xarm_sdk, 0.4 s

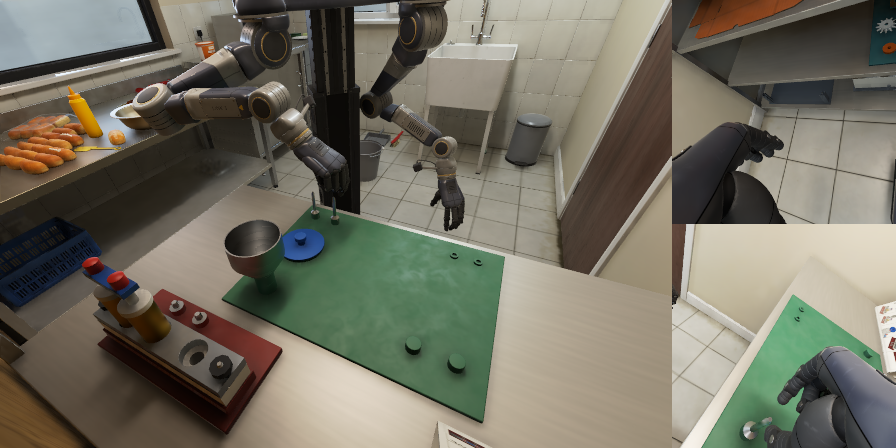R 358 -126 931, -8 7 -99, 67 74 0, 12, tips 15 27 124, 15 66 125, 6 43 74, -10 40 66, -21 39 60. L 217 284 653, -21 0 -98, -98 0 21, 96, tips 15 12 123, 21 -106 124, 4 -106 125, -13 -107 122, -28 -104 102. Base. Camera 963 -253 1321, -76 16 -63, 25 97 -6
right.set_servo_cartesian([357.6, -125.6, 931.0, -180.0, -5.9, 138.1])
right.set_gripper_position(110)
right.move_thumb(14.8, 27.3, 123.9)
right.move_index(15.1, 66.1, 125.3)
right.move_middle(6.5, 43.4, 74.5)
right.move_ring(-10.0, 40.0, 65.9)
right.move_little(-21.4, 39.0, 59.6)
left.set_servo_cartesian([216.9, 284.5, 653.1, 168.0, 0.1, -89.8])
left.set_gripper_position(850)
left.move_thumb(15.1, 12.0, 123.1)
left.move_index(21.1, -105.7, 124.2)
left.move_middle(4.0, -106.2, 125.3)
left.move_ring(-12.5, -106.9, 121.5)
left.move_little(-28.1, -104.4, 102.2)
base.move(0.0, 0.0, 0.0)

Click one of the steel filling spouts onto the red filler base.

right.set_servo_cartesian([356.6, -126.6, 881.1, -180.0, -6.0, 138.0])
right.set_gripper_position(113)
right.move_thumb(14.8, 27.1, 124.0)
right.move_index(15.0, 66.2, 125.1)
right.move_ring(-10.4, 40.1, 65.1)
right.move_little(-21.3, 39.1, 59.0)
left.set_servo_cartesian([217.0, 284.3, 653.1, 168.0, 0.1, -89.8])
base.move(0.0, 0.1, 0.0)
